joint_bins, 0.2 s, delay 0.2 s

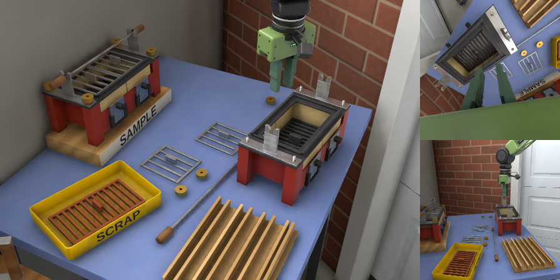R joints 4 33 93 0 54 -16, 874 -57 235, 0 0 -100, -21 98 0, 25. Torso joints 560. Base. Camera 66 416 797, 74 -29 -60, -35 -93 1

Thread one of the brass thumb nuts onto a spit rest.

133 140 107 128 137 154 72 128 128 128 128
